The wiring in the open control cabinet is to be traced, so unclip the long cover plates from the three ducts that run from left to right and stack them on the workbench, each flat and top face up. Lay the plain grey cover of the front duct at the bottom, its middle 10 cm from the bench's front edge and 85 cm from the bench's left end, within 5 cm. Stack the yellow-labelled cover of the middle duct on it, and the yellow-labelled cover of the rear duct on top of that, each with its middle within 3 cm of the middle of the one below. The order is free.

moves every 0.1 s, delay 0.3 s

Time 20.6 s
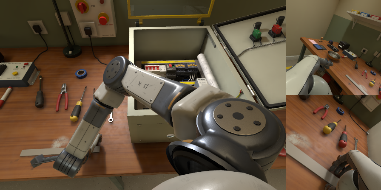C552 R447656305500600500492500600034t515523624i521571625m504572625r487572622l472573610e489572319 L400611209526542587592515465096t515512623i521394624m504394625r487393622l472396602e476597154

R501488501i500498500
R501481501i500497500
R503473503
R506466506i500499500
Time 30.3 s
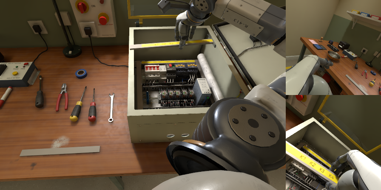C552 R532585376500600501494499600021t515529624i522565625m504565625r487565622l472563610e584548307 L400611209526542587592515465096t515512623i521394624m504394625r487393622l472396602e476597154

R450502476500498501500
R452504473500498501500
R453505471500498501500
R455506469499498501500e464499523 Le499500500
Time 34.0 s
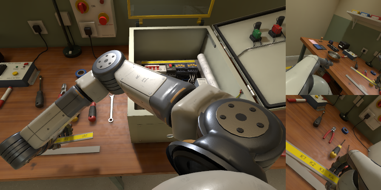C552 R426633304500600500481500598021t516529624i521564625m504564625r488564622l472561610e484567317 L400611209526542587592515465096t515512623i521394624m504394625r487393622l472396602e476597154

R501527499
R501520499
R500514499
R500510500
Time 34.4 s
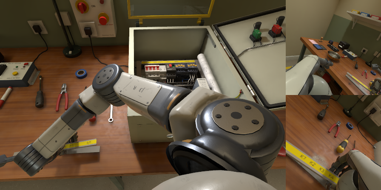C552 R426647303500600500482500598021t516529624i521564625m504564625r488564622l472561610e483574313 L400611209526542587592515465096t515512623i521394624m504394625r487393622l472396602e476597154

R500508500
R500506499
R500504500
hold
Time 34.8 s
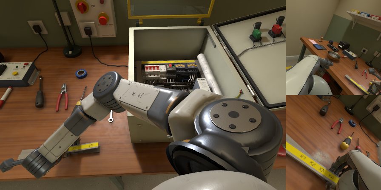C552 R426654303500600500482500598021t516529624i521564625m504564625r488564622l472561610e483577311 L400611209526542587592515465096t515512623i521394624m504394625r487393622l472396602e476597154

hold
hold
R501501499500500499500t500506499i500497499m500498499
Rt500501500i500499500m500499500r500499500
R500501499t500498500i500502500m500502500r500502500l500502500
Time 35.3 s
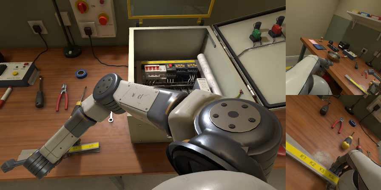C552 R427653303499600500482500598021t516528624i521564625m504564625r488564622l472561610e484575309 L401608208526542587592515465096t515512623i521394624m504394625r487393622l472396602e477594153

Rt500496500i500505500m500505500r500505500l500505500
Rt500494500i500507501m500508500r500509500l500512500
Rt500496500i500508501l500512500
Ri500504500r500504500
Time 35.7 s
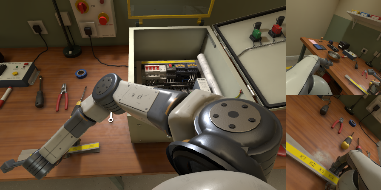C552 R426655303500600501482499598024t516526624i521565625m504565625r488565622l472562610e482578310 L400611209526542587592515465096t515512623i521394624m504394625r487393622l472396602e476597154

Rt499499500i500503500
hold
R500499500i500499500
R500496500i500499500
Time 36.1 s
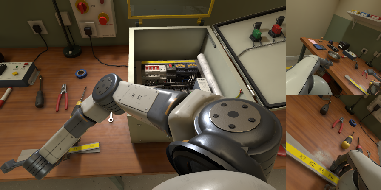C552 R426656303500600500482500598036t515522624i521573625m504572625r488573622l472575610e482578310 L400611209526542587592515465096t515512623i521394624m504394625r487393622l472396602e476597154

R500493501
R501488501
R502482502500500501500
R505474507501500502500
R509469512502500502500
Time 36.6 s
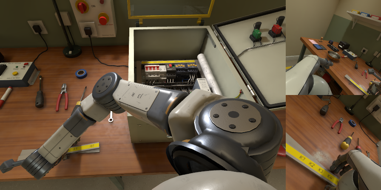C552 R426654303500600500482500598036t515521624i521572625m504573625r488573622l472575610e483577310 L400611209526542587592515465096t515512623i521394624m504394625r487393622l472396602e476597154

R514466518503501503500e518484523
R518464522504501505500
R522464527505501506500
R525463530505501506500
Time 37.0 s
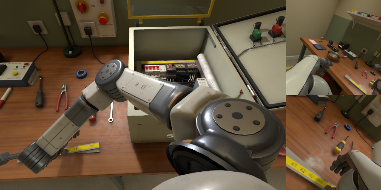C552 R429643306498600502481498598036t515521624i521572625m504573625r488573622l472575610e485571317 L400611209526542587592515465096t515512623i521394624m504394625r487393622l472396602e476597154

R527463531506501506500
R527462532506502507500
R526463531505502507500
R526463531506502506500
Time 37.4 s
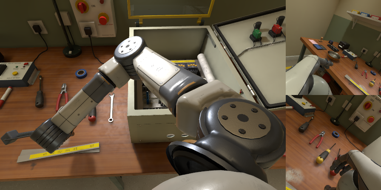C552 R438627317489599508483490598036t515521624i521572625m504573625r488573622l472575610e497562328 L400611209526542587592515465096t515512623i521394624m504394625r487393622l472396602e476597154

R526464531506502506500
R527465532506502506500
R527469533506502504500
R529473535505503502500t500501500m500499500l500499500
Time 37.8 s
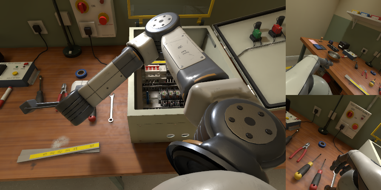C552 R449610331479596517487480597036t515521624i521572625m504573625r488573622l472575610e516553335 L400611209526542587592515465096t515512623i521394624m504394625r487393622l472396602e476597154

R531478538505503500500
R532483540505503498500
R533489541504504496500
R533493541503504495500r500499500
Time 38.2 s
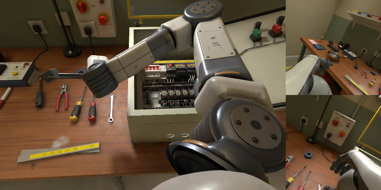C552 R461596345473593526492471595036t515521624i521572625m504572625r488573622l472575610e537547336 L400611209526542587592515465096t515512623i521394624m504394625r487393622l472396602e476597154

R534496543501503495500
R535499544499503494500
R534502542497502494500
R535504543495501494500
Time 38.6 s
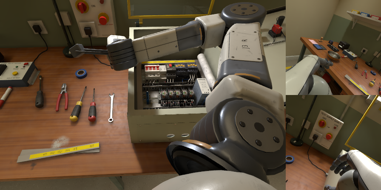C552 R475591363479592532496466594035t515522624i521572625m504572625r488573622l472574610e554547331 L400611209526542587592515465096t515512623i521394624m504394625r487393622l472396602e476597154

R535507544493501495500
R535509544492501495500
R535510544491501494500i500499500
R534511543491501494500
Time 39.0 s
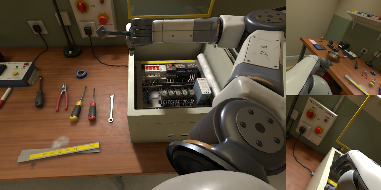C552 R491592382487595528495471596035t515522624i521572625m504572625r488572622l472574610e564548326 L400611209526542587592515465096t515512623i521394624m504394625r487393622l472396602e476597154

R532512541491501495500
R531514539492501496500e481495511 Le499500500
R528517535493501497500
R525518532494501497500
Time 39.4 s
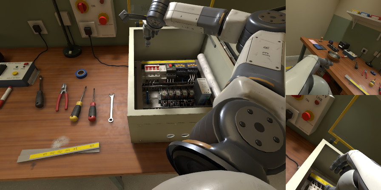C552 R506596401495599515495485599035t515522624i521571625m504572625r488572622l472574610e563548327 L400611209526542587592515465096t515512623i521394624m504394625r487393622l472396602e476597154

R520520525495500498500
R514516518497500499500
R509512512
R505508508
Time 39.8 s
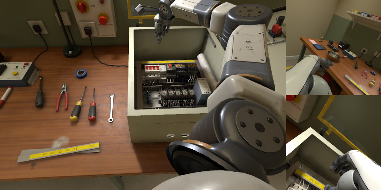C552 R519603416499600503496497600035t515522624i521571625m504572625r488572622l472574610e553547332 L400611209526542587592515465096t515512623i521394624m504394625r487393622l472396602e476597154

R502504504500500500500
hold
hold
R500501500
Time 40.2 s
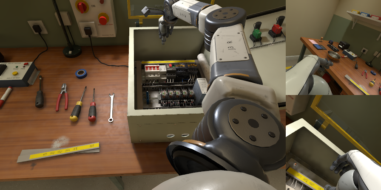C552 R524608422500600501495499600035t515522624i521571625m504572625r488572622l472574610e546550334 L400611209526542587592515465096t515512623i521394624m504394625r487393622l472396602e476597154

R500505500e499504500 L500505500e501503499
R500512500e499511500 L500512500e501511499
R500519500e499518500 L500519500e501518500
R500525500e499523500 L500525500e500522501
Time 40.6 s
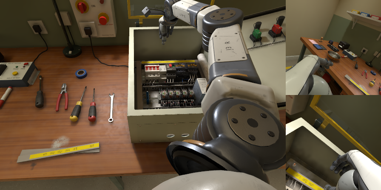C552 R524608423500600501496499600035t515522624i521571625m504572625r488572622l472574610e545550335 L400611209526542587592515465096t515512623i521394624m504394625r487393622l472396602e476597154

R500526500e499523500 L500526500e500522502
R500521500e499520500 L500521500e501520501
R500518500e500518500 L500518500e501519500
R500519500e500520500 L500519500e501520499
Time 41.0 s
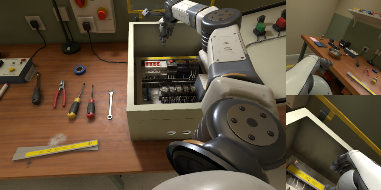C551 R523608424500600500496500600035t515522624i521571625m504572625r488572622l472574610e543547336 L398610211527542587592515465096t515512623i521394624m504394625r487393622l472396602e474593155

R500520500e500521500 L500520500e501520499
R500518500e500519500 L500518500e500519499
R500512500e501516500 L500512500e500517498
hold
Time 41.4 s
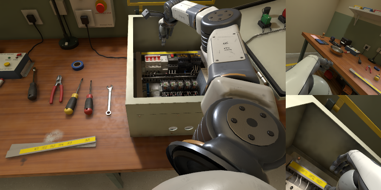C552 R523606421500600501496499600035t515522624i521571625m504572625r488572622l472574610e543546332 L398609208527542587592515464096t515512623i521394624m504394625r487393622l472396602e474592152

hold
hold
hold
hold
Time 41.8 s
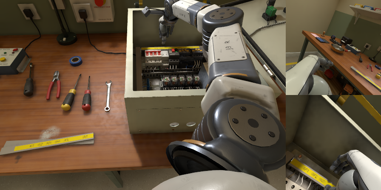C552 R522605421500600501496499600035t515522624i521571625m504572625r488572622l472574610e543548333 L398608208526542587592515465096t515512623i521394624m504394625r487393622l472396602e474594152

R500506500
R501512500
R502518500
R503521500
R502519500
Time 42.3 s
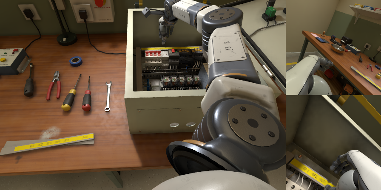C552 R522607421500600501496499600035t515522624i521571625m504572625r488572622l472574610e543548333 L398609208526542587592515465096t515512623i521394624m504394625r487393622l472396602e474594152

R501515500
R500511500
R500510500
R499507500
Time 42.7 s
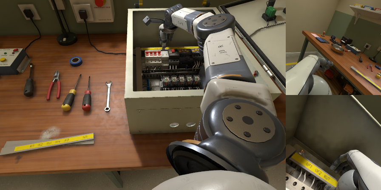C552 R523615421500600500496499600035t515522624i521571625m504572625r488572622l472574610e541552333 L398609208526542587592515465096t515512623i521394624m504394625r487393622l472396602e474594152

R500505500
R500502500499500500500
R500501500
hold
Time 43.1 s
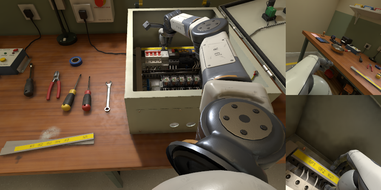C552 R523619422500600501496499600035t515522624i521571625m504572625r488572622l472574610e540554333 L398609208526542587592515465096t515512623i521394624m504394625r487393622l472396602e474594152

hold
Rt500504500i500496500m500495500r500494500l500496500
hold
Rt500504500i500495500m500495500l500496500
Rt500499500i500499500m500499500l500497500
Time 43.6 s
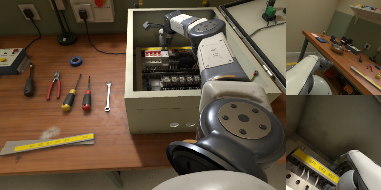C552 R523619422500600500496500600034t515522624i521571625m504572625r488572622l472574610e538555334 L398609208526542587592515465096t515512623i521394624m504394625r487393622l472396602e474594152

Rt501511498i500494499m500497499
Rt502525492i500487496m500493497
Rt504534486i499482494m500490496r500495500l500495500
Rt502524490i499486495m500492497
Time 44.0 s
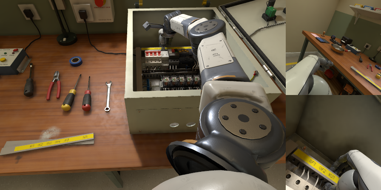C552 R523619422500600500496500600026t515526624i521567625m504567626r488566622l472569610e538555334 L398609208526542587592515465096t515512623i521394624m504394625r487393622l472396602e474594152

Rt502525490i499485495m500490497r500495498l500495499
Rt505539480i499477491m500486495r501491497
Rt506542477i499475489m500485494
R500497500t506544476i500474489m501484494r501493498l500498500
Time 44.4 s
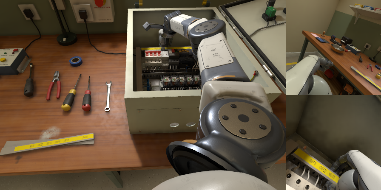C552 R523620421500600500495500600019t515531623i521565625m504565625r487565622l472564609e538555334 L398609208526542587592515465096t515512623i521394624m504394625r487393622l472396602e474594152

R501495501t507544475i502474489
R502490501i504473489r501492497
R500487501
R499489501
R499499498500500500500t504530481i495482492m500489495l502496499
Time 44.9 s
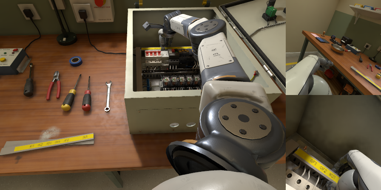C552 R523620421500600499495501600018t515532623i516564624m504564625r488565622l472561609e539555333 L398608208526542587592515465096t515512623i521394624m504394625r487393622l472396602e474594152

Rt504515492i496486494m500493498r500499500l501497500
Rt499473513i497513505m500503504r499501503l500496500
R500499500t500472513m500502504
R500498500m500500503r499499502l500496500
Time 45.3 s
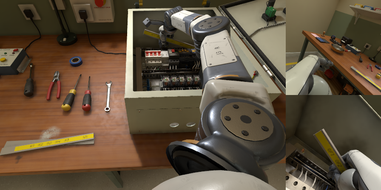C552 R523616422500600500495500600000t516561611i524549620m504552621r488557619l472561609e540553334 L398609208526542587592515465096t515512623i521394624m504394625r487393622l472396602e474594152

R500496500t502486509i500503502m501501501r500494500
R500495500t504502501i499493497m501497497
R500496499t506516490i498485492m501492494
R500497499t507518487i498483491m501490494r500499500l501498499
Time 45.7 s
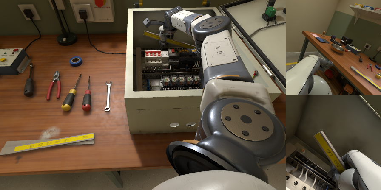C552 R523616422500600500495500600000t514559614i521553623m504551624r487558622l472557609e540553333 L398609208526542587592515465096t515512623i521394624m504394625r487393622l472396602e474594152

R501497499t507518486i499483491m502489494r500499500
Rt508518487
Rt506513492i499487495m501491496
Rt502507496i497492497m498493497
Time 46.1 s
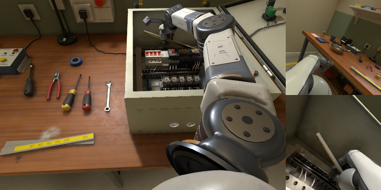C552 R523614421500600500495500600000t512562614i519551622m503551624r488552622l472555609e541552333 L398609208526542587592515465096t515512623i521394624m504394625r487393622l472396602e474594152

Rt501501500i496496499m498495498r500499500l500501501
Rt501502500i496496499m500495498
R500498500t503498502i498496499m501496499
R500496500t503499501l500499500
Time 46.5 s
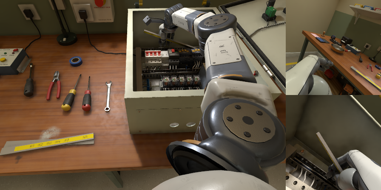C552 R523614421500600500495500600000t517562614i524549622m505551624r488552622l473554608e542551333 L398609208526542587592515465096t515512623i521394624m504394625r487393622l472396602e474594152

R500494500t503500501i498494498
R500493500t503501500i499493497m501495497
R500493500t503502499m501494497l500499500
R500494500t503503499i498492497
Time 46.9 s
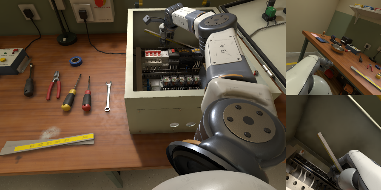C552 R523613421500600500495500600000t514561615i522552623m504551625r488551622l473555609e542551333 L398609208526542587592515465096t515512623i521394624m504394625r487393622l472396602e474594152

Rt503504498i498492496l500499499
Rt503505498i498491496m500493497l500498499
Rl500499500
hold
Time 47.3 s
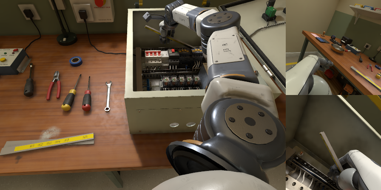C552 R523610421500600500495500600000t514561615i522551623m504551625r488551622l473554609e543550333 L398609208526542587592515465096t515512623i521394624m504394625r487393622l472396602e474594152

Rt505506497
R501500500l500499500
R503501500i499491496
R505503499t505507496i499490496m502493496
